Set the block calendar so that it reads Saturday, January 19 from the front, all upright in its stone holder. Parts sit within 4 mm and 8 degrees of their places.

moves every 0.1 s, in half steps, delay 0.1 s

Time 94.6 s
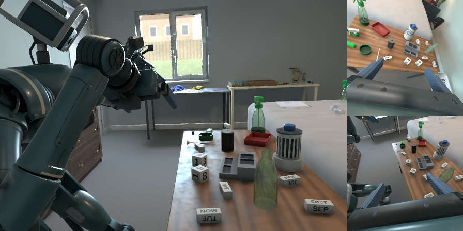C512 R487524402528554579596490472110e436555331 L486516525570563467476477406110e421543578

hold
B500502496
B498508484
B497515468
B496523452
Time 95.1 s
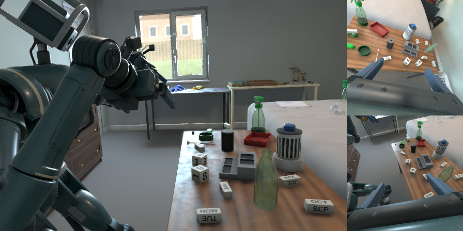C512 R485524401530554578595491470110e434555331 L488516524569564465473477406110e424543579

B495529441
B495533433
B495534428
B495534428
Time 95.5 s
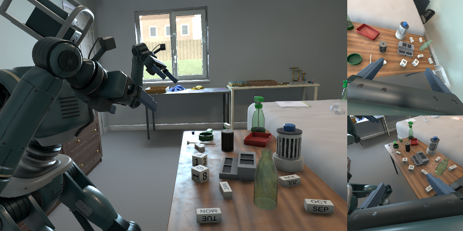C512 R476524398542554573589490456110e414555337 L497516520563564455459477411110e443543583

B495532433
B495528441
B496522453
B497515467
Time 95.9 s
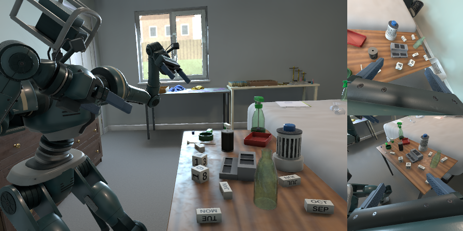C512 R463523397556554562578490438110e391555349 L509516511552564443441477422110e468542584

B499508483
hold
hold
hold
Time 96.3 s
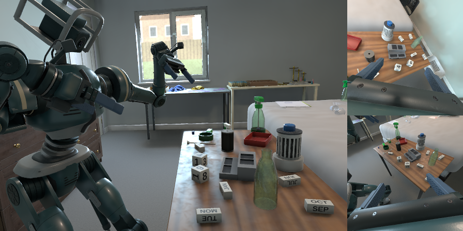C512 R460524397559554560575490434110e384555354 L512516509549564440438477425110e476543584

hold
hold
L504506499497494506460
L510512496491488514460
L520524492484476524460
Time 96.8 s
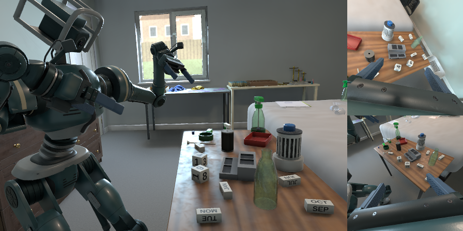C512 R460524397559554560575490435110e385555353 L512517509549564441439476424109e475543584

L530534488477466534464
L534542484472458541500
L533544482470454543500
L530546479470452546500
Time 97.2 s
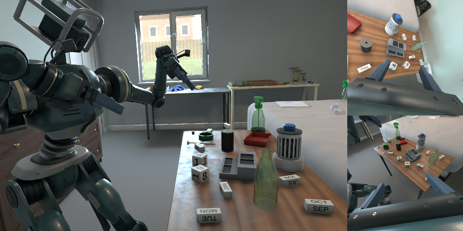C512 R460524397559554560575490435110e385555353 L516522507548565441460457419078e475544584

L527548476470450546500
L524550474470450546500
L522548471471450545500
L517548469472448546500
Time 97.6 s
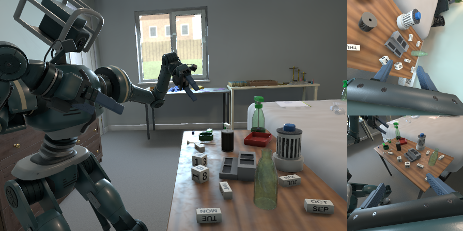C512 R460524397559554560575490435110e385555353 L523533501546569444513432428064e474544584

L515548466474448545500
L508544465474452542500
L503540466475454538500
L501538466478456535500e520486489
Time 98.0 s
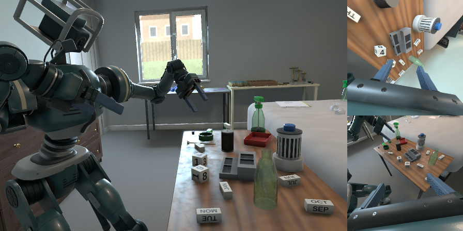C512 R460524397559554560575490435110e385555353 L526543494543573446557432454064e476538585

L498540463480458534500e527518474
L492542457478454538500
L488546450477450539500
L484546446477448539500
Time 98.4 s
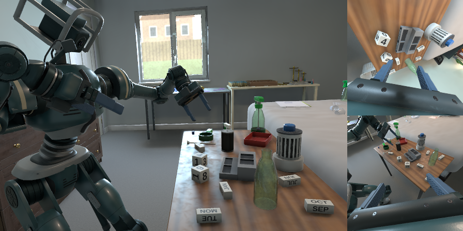C512 R460524397559554560575490435110e385555353 L526552486541576449583446486064e481540580

L478548443477448539500
L474548442477448536500
L471552439477448534500
L471556436480450531500
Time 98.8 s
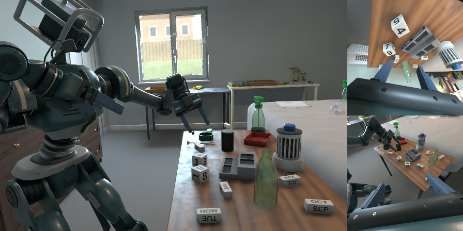C512 R460524397559554560575490435110e385555353 L521561475538578451592471526064e487554567

L474564433480456528500
L481572437483464522500
L491578448487474515500
L502562465494486508500
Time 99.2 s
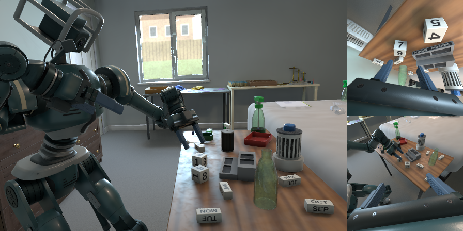C512 R460524397559554560575490435110e385555353 L516574461538579452582495557064e486568553

L506542480
L503520492499500501500
hold
hold
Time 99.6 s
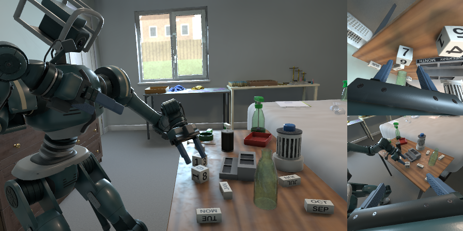C512 R460524397559554560575490435110e385555353 L517584456538579452578500562064e483573549

hold
hold
L504518490
L507536482
L509548478
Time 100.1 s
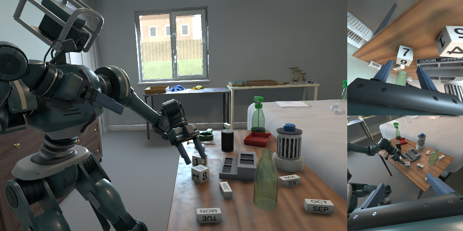C512 R460524397559554560575490435110e385555353 L517585455538579452578500562064e483573549

L510546482
L509540486
L509528492499500499500
L504516496
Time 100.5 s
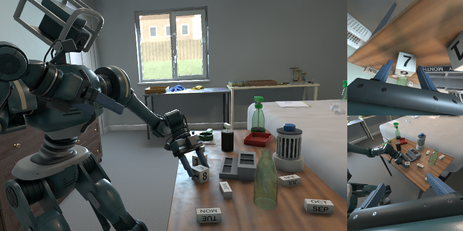C512 R460524397559554560575490435110e385555353 L519594451538579452578500562064e481576546

hold
hold
hold
L500500500500500500460
L500500500500500500460
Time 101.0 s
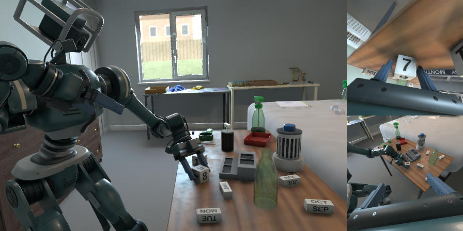C512 R460524397559554560575490435110e385555353 L520596450538578451578500562064e480577547

L500500500500500500460
L500500500500500500460
L500500500500500500460
L500500500500500500490
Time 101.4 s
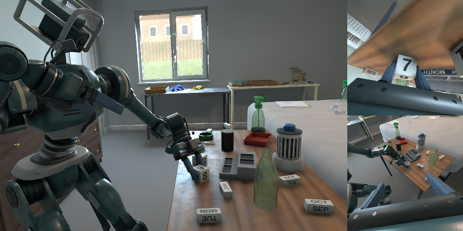C512 R460524397559554560575490435110e385555353 L520596450538578451578500562044e480577547

L501490499500500500490
L503474500500500500490
L511452500503504497500
L528430503507512490500
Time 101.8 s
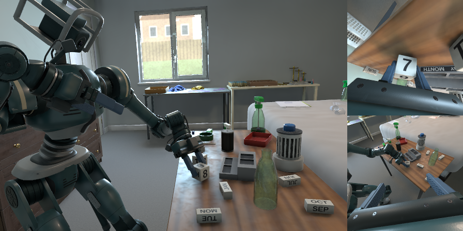C512 R460524397559554560575490435110e385555353 L520593450538579451579500562044e481576546

L542426504516524479500
L549442505527538465500
L548462506536548457500
L545474506540552455500
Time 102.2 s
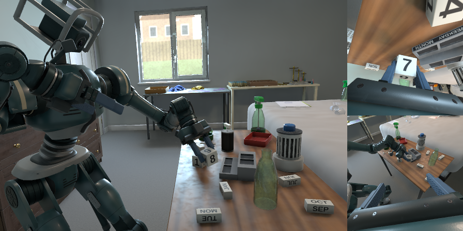C512 R460524397559554560575490435110e385555353 L529580451543578454587477542044e490568544

L542478506540554455500
L541482508543554455500
L538486508545554457500
L538488508547552457500
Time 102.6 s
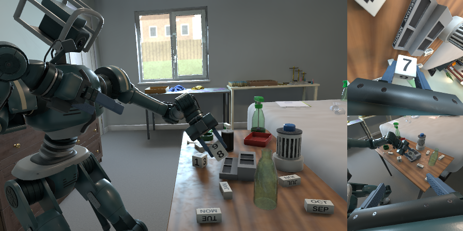C512 R460524397559554560575490435110e385555353 L537576453551576459582443496044e496559546

L537488506549552458500
L537488506552552458500
L537492506553550460500
L537494506554550461500
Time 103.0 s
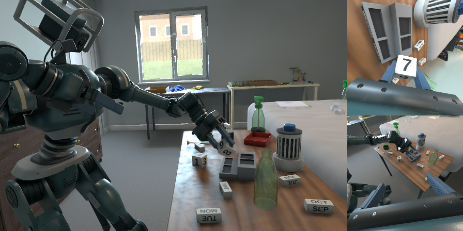C512 R460524397559554560575490435110e385555353 L545574454560572465551432447044e500551546

L538494505556550463500
L540496506556548463500
L540500506557548464500
L541502508559546466500
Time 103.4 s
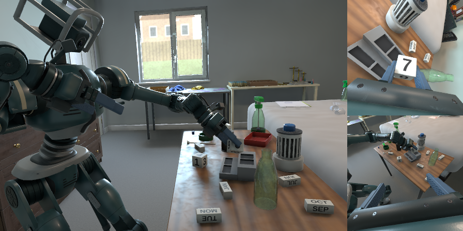C512 R460524397559554560575490435110e385555353 L553573455568568471510453412044e503545545

L541508505557544470500
L538516505554538473500
L531524503540528478500
L518528502521516488500
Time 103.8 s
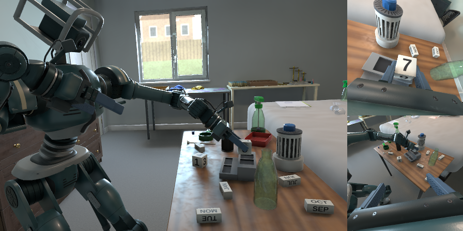C512 R460524397559554560575490435110e385555353 L561575456573564476478488403044e505541544

L510524502507506496500
L501512501503502500500
hold
hold
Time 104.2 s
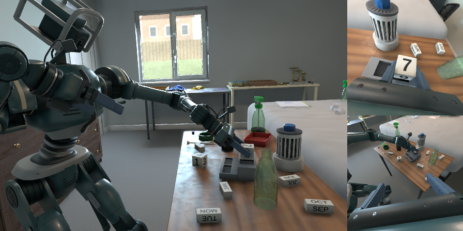C512 R460524397559554560575490435110e385555353 L563579457575562476470499404044e505542543

hold
L501506501
L501514501501502499500
L501518501
L500516500
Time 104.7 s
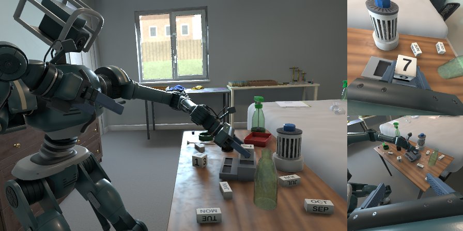C512 R460524397559554560575490435110e385555353 L563580457575562476470499404044e505542543

L499516499
L499516499
L500512500
L500508500
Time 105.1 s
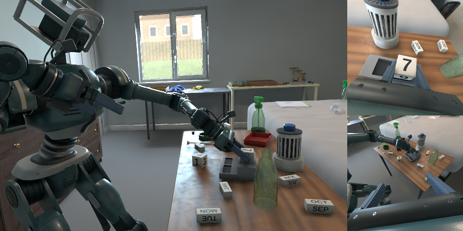C512 R460524397559554560575490435110e385555353 L564584457575562476470500405044e504543543

hold
hold
L500500500
hold
L500500500500500500521
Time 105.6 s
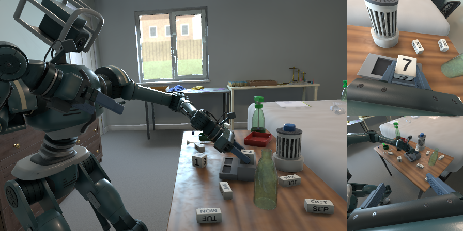C512 R460524397559554560575490435110e385555353 L564585457575562476470500405044e504544543

hold
hold
hold
hold
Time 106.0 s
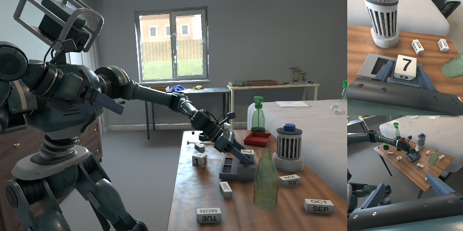C512 R460524397559554560575490435110e385555353 L564585457575562476470500405065e504544543

hold
L499498501
L491488503
L480476508499498501500
L462464518493494504500
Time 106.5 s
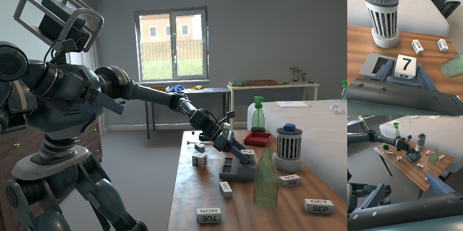C512 R460524397559554560575490435110e385555353 L562584457575562476470500405065e504543543

L447462529484486510500
L444474532469474519500
L450490532456462526500
L457500528449454530500
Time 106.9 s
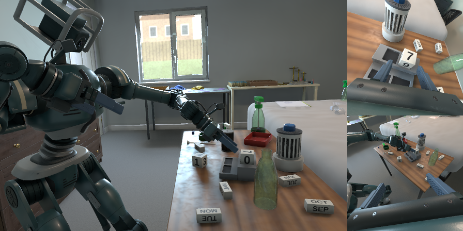C512 R460524397559554560575490435110e385555353 L552577463572565476484482403065e503542550

L463502525450450532500
L466502522450450532500
L467504521451448533500
L469504519451446533500
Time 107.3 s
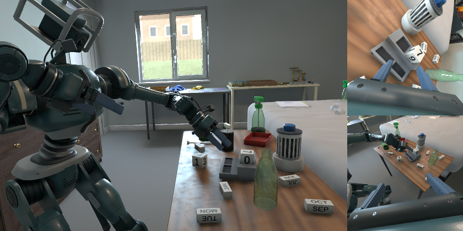C512 R460524397559554560575491435110e385555353 L545577468566571475519452414065e499544556

L470502521454444533500
L470502521456444532500
L470502518457444533500
L470502518457442533500e488504514
